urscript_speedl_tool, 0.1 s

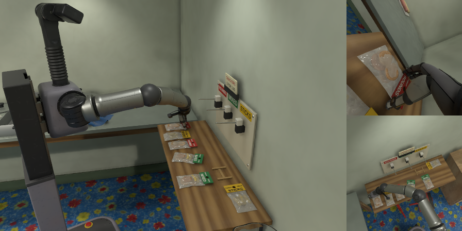R 42 676 1360, 17 99 4, -18 -1 98, 76, tips 13 -5 104, 17 83 105, 3 84 105, -11 85 103. Base. Camera 688, -1 41 91, 100 2 0

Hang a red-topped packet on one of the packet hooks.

speedl(in_tool([0.000, 0.000, 0.000, 0.00, 0.00, 0.00]), a=5)
rq_move(43)
set_thumb([0.000, 0.000, 0.000])
set_index([0.000, 0.000, 0.000])
set_middle([0.000, -0.012, 0.000])
set_ring([0.000, -0.010, 0.000])
set_base([0.000, 0.000, 0.00])
